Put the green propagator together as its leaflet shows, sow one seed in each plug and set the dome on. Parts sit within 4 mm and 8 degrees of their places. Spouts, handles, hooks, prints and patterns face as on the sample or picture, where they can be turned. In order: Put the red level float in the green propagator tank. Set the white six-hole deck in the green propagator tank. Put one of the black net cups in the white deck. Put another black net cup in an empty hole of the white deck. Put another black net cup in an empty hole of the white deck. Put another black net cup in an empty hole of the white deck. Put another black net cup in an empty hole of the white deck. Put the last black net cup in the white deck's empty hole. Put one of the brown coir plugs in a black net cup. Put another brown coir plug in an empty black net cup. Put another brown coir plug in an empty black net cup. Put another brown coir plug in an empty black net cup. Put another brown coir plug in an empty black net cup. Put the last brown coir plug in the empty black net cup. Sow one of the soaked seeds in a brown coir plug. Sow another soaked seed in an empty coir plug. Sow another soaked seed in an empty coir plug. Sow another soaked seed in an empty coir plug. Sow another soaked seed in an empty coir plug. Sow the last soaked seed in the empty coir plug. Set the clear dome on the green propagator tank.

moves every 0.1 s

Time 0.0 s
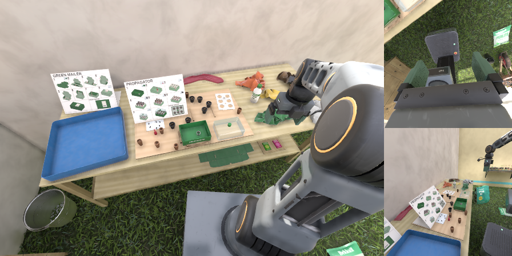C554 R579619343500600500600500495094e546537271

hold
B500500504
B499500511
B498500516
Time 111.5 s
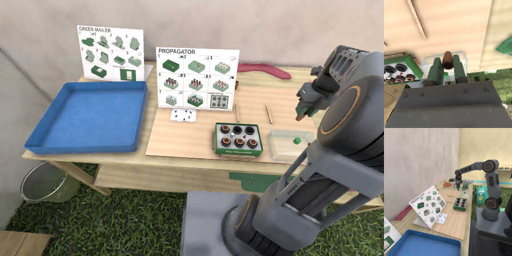C554 R594612345500600500600500494024e552539277

R451500491
R451501491
R451500491
R451500491
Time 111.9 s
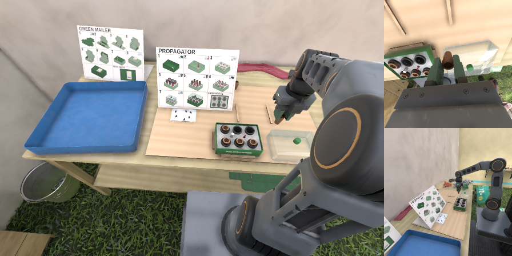C554 R573612341501600500600499494024e544536267

R453501491
R457501492
R464502493
R472502495
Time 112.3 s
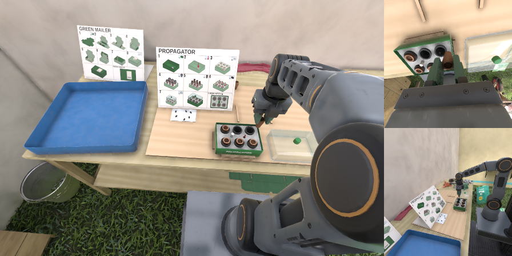C554 R556612338501600500600499494024e540535259

R482504497
R490506498
R496504500
hold
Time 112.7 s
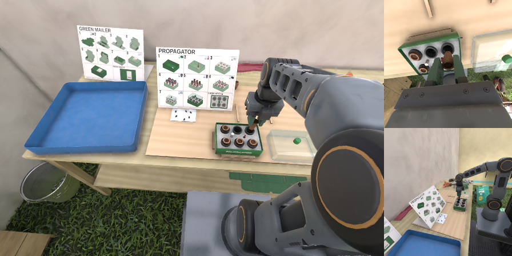C554 R552614337500600500600500494024e540535258

R500500500
hold
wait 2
R500510501
R500520501
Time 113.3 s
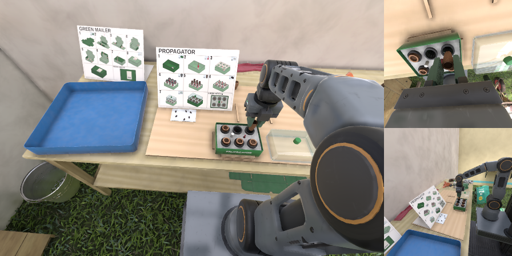C554 R552617337500600500600500494024e540535259

R500524501
R500521501
R500517500
R500512500500500500509
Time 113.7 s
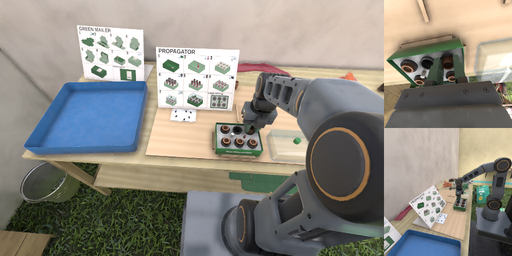C554 R552625337500600500600500494024e541535263

hold
R500502500
hold
R500500500
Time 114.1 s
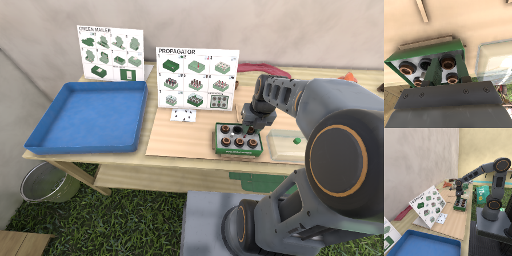C554 R552626337500600500600500494033e541536264

hold
R500499500
R500494500
R500489501500499500500
R503487508501495500500
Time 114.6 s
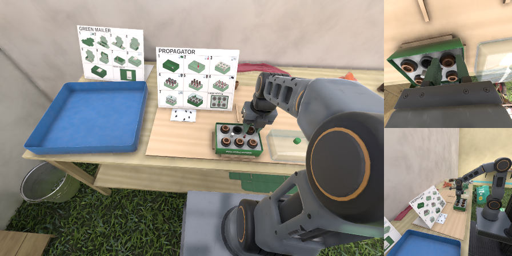C554 R552624338500600500600500494033e541535263

R506488516502491500504
R510491525502487500500
R512495530503484500500
R512498533503482501500
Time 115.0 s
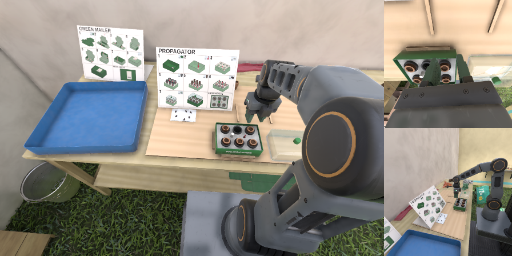C554 R555620347500600503599500513037e542536269

R512498533504481501500
R513499533504482501500
R513500533504482501500
R512501533503482501500
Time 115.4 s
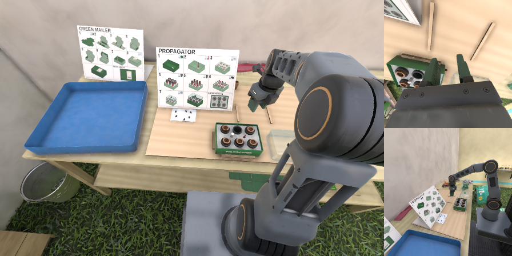C554 R561620362496600507592501540037e545539281

R511500533503482501500
R511499533504482502500
R510500533504482502500
R508500532503482502500
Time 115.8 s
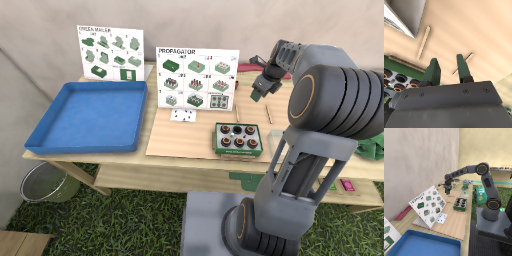C554 R566620377491599510578501563037e549544293

R506500532503482502500
R504500533503482502500
R501500533502482503500
R496500532502482503500
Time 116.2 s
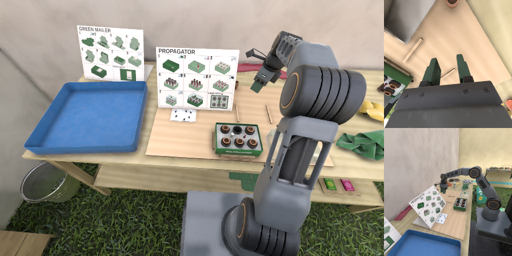C554 R567620391484598510557501582037e553553306

R490500532502482503500
R479500530502483503500
R470501528502484503500
R468501523502487502500
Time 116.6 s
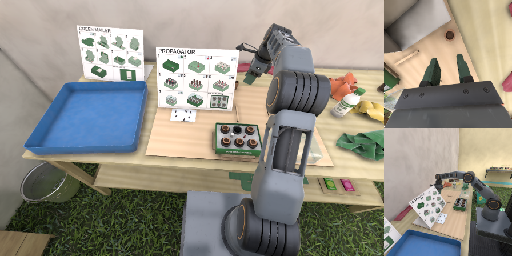C554 R559620404477597508534501594037e553564317

R473502518501490502500
R481504512500494501500
R490507506500497501500
R496504502
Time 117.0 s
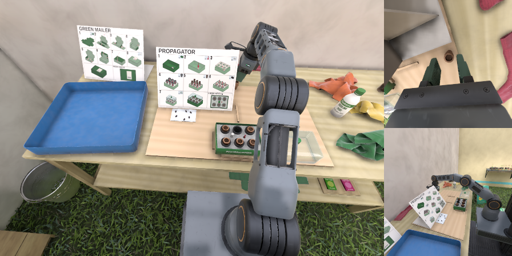C554 R550622409475597505524501597037e550570323

hold
hold
hold
hold
R501507501500500500496
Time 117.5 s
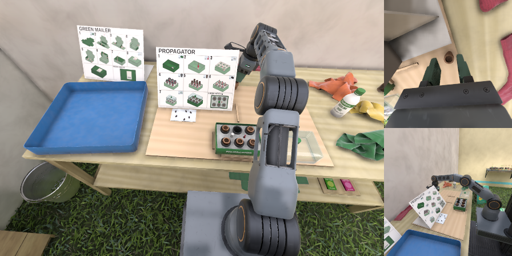C554 R550622410475597506524500597037e550570323

R501513501
R501515500
R500512499
R500510500
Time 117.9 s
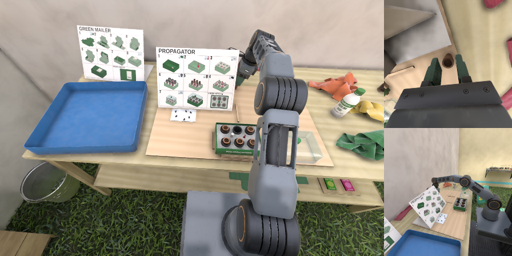C554 R550628410475597506524501597033e550571323

R500507500
R500504500
hold
hold
R500500500500499500493
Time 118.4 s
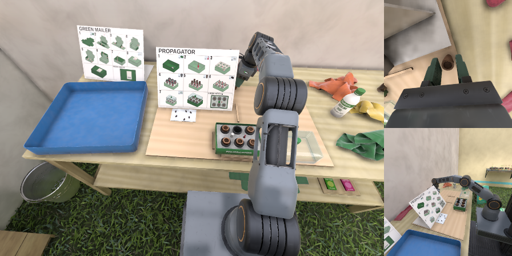C554 R550630410475597506524501597033e550571323

hold
hold
hold
hold
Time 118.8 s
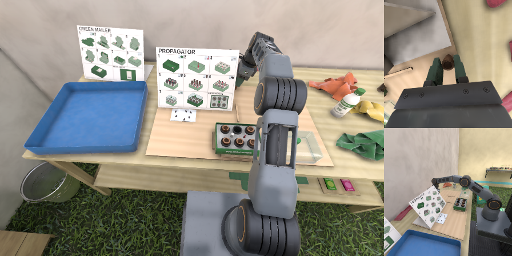C554 R550630410475597505523501597026e550572324

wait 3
R500499500500501500497
hold
R500500500
hold
hold
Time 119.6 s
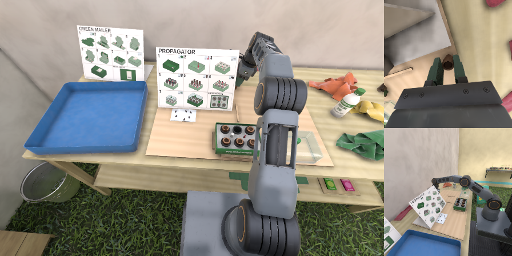C554 R550630410475597506524501597024e550571323

R500495500
R500488500
R501478499
R503470495
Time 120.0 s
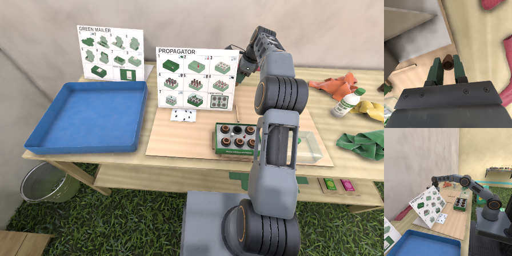C554 R551623409475597506524500597024e550571323

R509466484500502500500
R514469472500504500500
R513480460500505500500
R507493451500506500500
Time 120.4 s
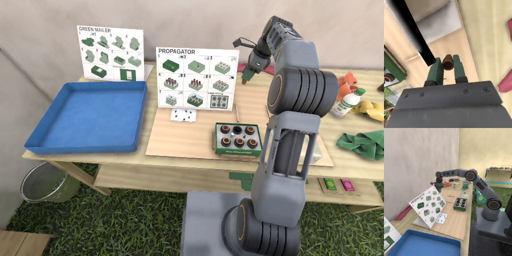C554 R556612396475597508530500595024e551557312

R499500447500507500500
R492500447500507500500
R487500448499507500500
R484500448499507500500
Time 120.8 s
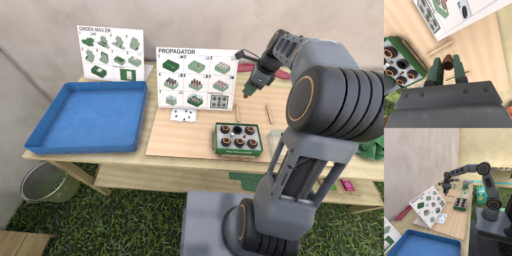C554 R552612373476597511540500592024e547542290

R483501448499507500500
R482500449499507500500
R482500451499507500500
R483501453499507500500
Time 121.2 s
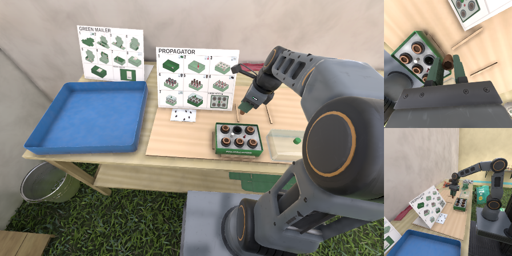C554 R545612353477597513549500587024e542536268

R486502460499506500500
R489502468499504500500
R492504480499503500500
R495505489
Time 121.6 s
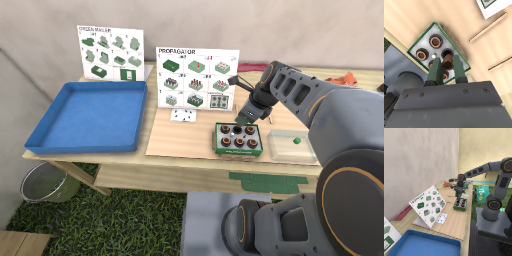C554 R540613339479597514555500584024e540535253

R498504496
hold
hold
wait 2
R500509500
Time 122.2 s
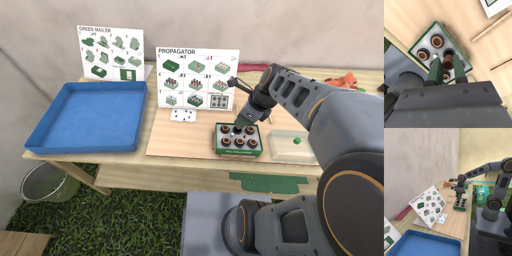C554 R540614338479597514555500583024e539536252

R499518501
R499521501
R500520500
R500515500
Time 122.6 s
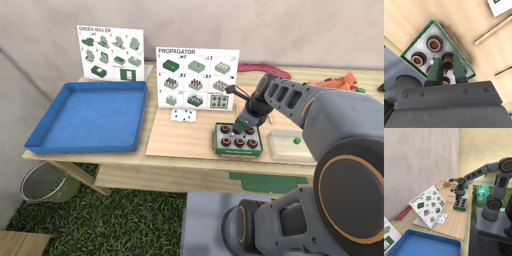C554 R540622338479597514555500583024e540535256

R500510500501500500508
R500505500
hold
hold
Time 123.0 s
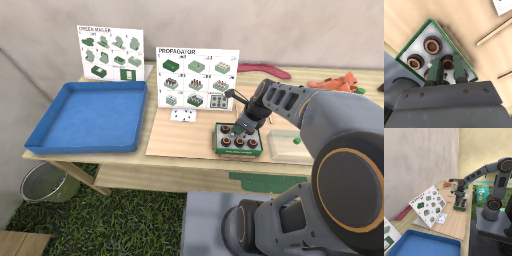C554 R540625338479597514555500583026e540535257

hold
R500500500
R500499500
R500495500
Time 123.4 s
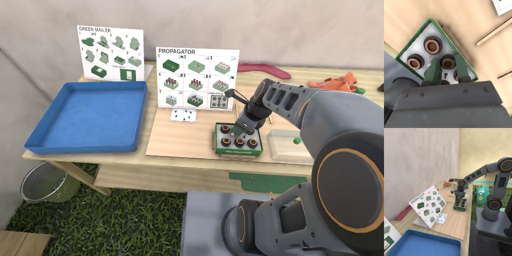C554 R540625338479597514555500583032e540535257

R499490501500501500500
R493487504499504499500
R484487509498508499485
R475491514498512498500
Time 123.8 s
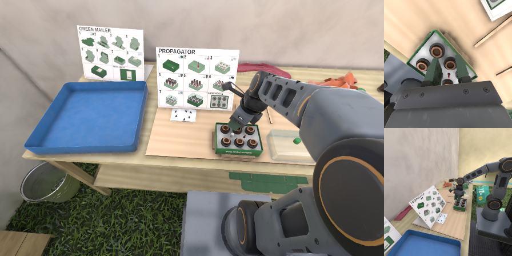C554 R536620340481597514560500580032e540535256

R469495517498515497500
R466497519497516497500
R465499519497517498500
R465500519497517498500
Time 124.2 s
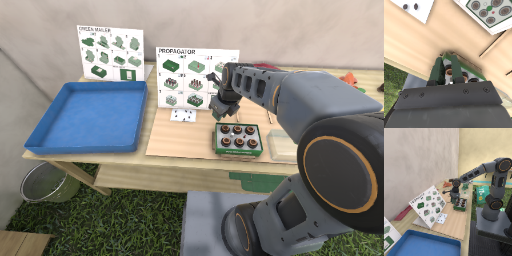C554 R520619349490598514579500561017e539536264

R465500519497517498500
R465500519496517498500
R466500519496517498500
R466500519496517499500
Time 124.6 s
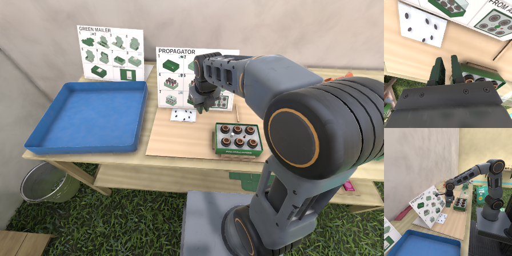C554 R505619358497599510592499539017e534538276

R465500519496517499500
R464501518496517499500
R465503518497517499500
R467506518497516500500
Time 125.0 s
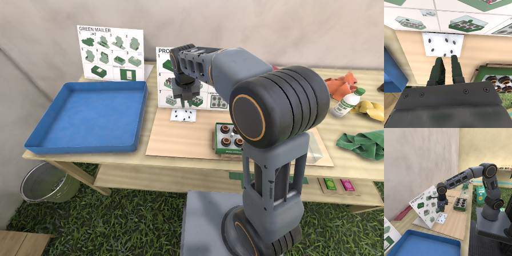C554 R491619365500600505598499518017e526543289

R469509517496515501500
R475513513497512500500
R482517509498508500500
R490516505499505501500
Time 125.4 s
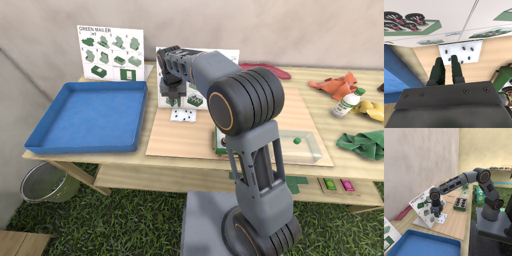C554 R480626371501600500600499499017e518550299

R497512502
R500506500
hold
hold
hold
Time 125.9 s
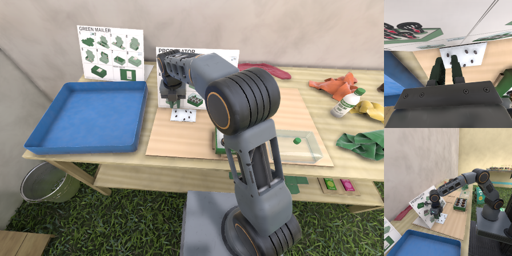C554 R479628371500600500600500498017e518551300

hold
R500506500500503500497
R500512500500505500496
R500516500500505500500
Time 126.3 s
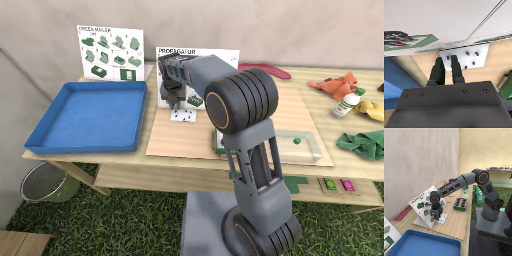C554 R479631371500600500600500494017e517552300

R500516500500504500500
R500514500
R500510500500501500500
hold
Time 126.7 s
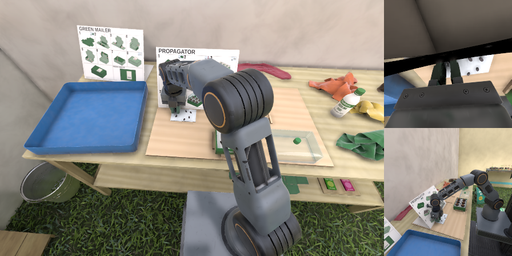C554 R479637371500600500599500490013e516553302

R500501500
R500500500500500500497
hold
hold
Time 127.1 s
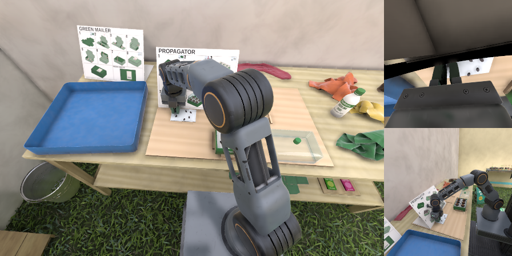C554 R479637371500600500599500490010e516553302

R500500500500500500497
hold
hold
hold
hold
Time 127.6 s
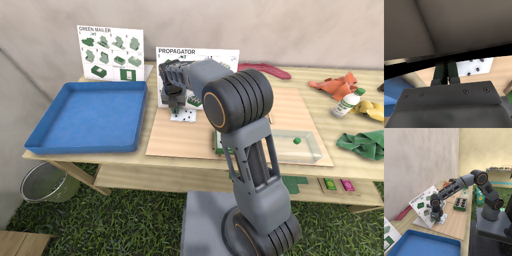C554 R479637371500600500599500490006e516553302

R500495500
R501489500
R502479499500499500500
R505471497500496500500
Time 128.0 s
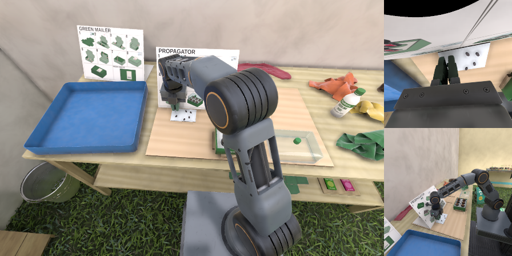C554 R480630370500600500600500491006e517552301

R513467491500491500500
R522469486500486500500
R527477482500483500500
R527486481500482499500
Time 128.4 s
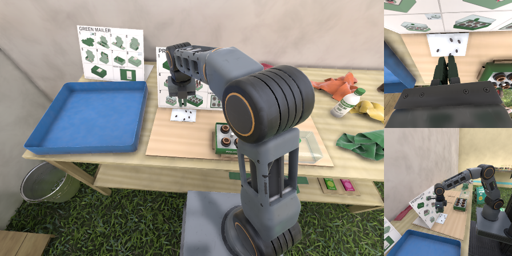C554 R489619364500600500599500513006e524545292

R527493482500482499500
R527497482500482500500
R528499482499482500500
R528499481499482500500
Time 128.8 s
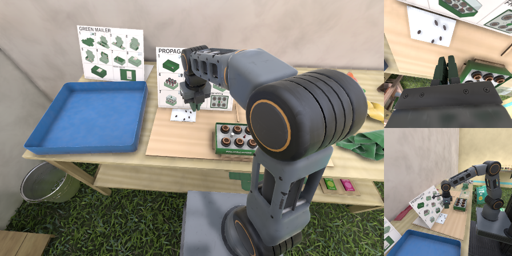C554 R501617356500600500592500539006e530540283

R528500482500482499500
R527500481500482499500
R527500481500482500500
R528500482500482500500
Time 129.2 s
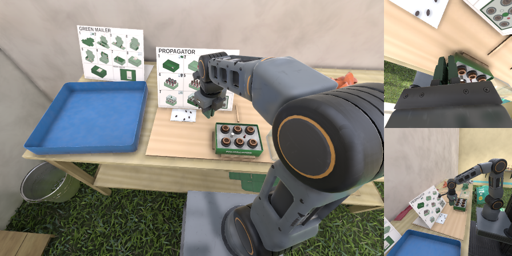C554 R513617348500600500578500563006e536537273

R528500482500482499500
R527500482499482499500
R527499482499482500500
R527499482500482500500
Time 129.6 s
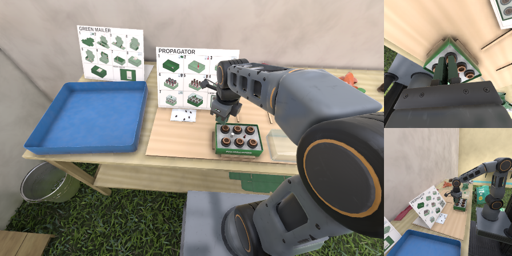C554 R525617340500600500558500581006e539536264

R528500481500482500500
R528500481500482499500
R527500482500482499500
R527500482500482499500
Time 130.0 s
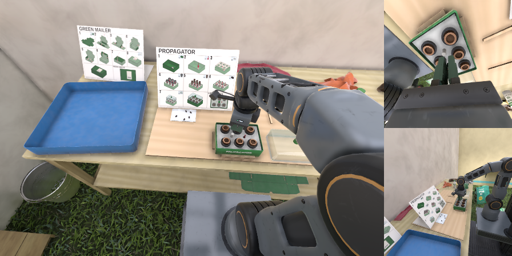C554 R537617332500600500534500594006e540535254

R527501483499483500500
R525501483499484500500
R521501486500486499500
R516501488500488499500
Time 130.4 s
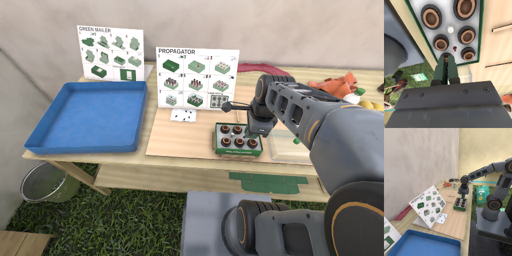C554 R547618325500600500512500599006e539536247

R511503493500492500500
R506505496500496500500
R503504498
R501501500
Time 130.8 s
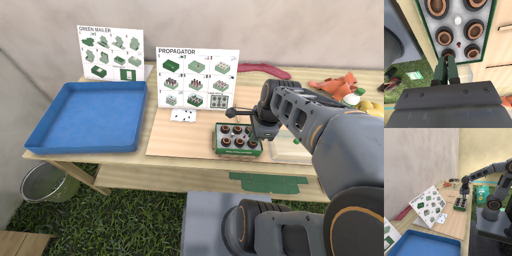C554 R550619323500600500506500600006e538536246

hold
hold
hold
R500507500
R500513500
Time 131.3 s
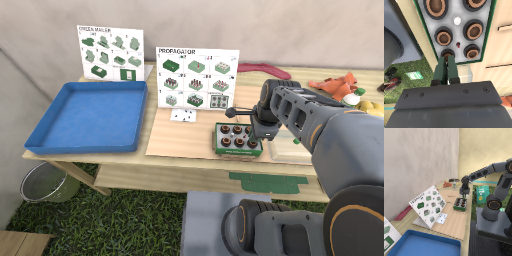C554 R550620324500600500506500600006e539536246

R500514500
R500510500
R500505500
R500501500500500500510
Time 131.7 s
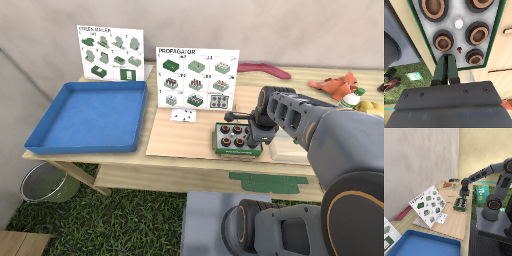C554 R550625324500600500506500600006e539536248

hold
hold
hold
hold
